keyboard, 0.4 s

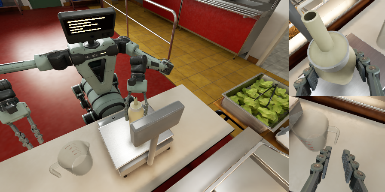R -423 548 256, 45 72 -53, -78 3 -63, 26. L -18 500 354, -2 68 -73, -100 1 4, 62. Camera 1460, 3 72 69, 100 -4 0

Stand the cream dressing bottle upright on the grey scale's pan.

L> f17 x8
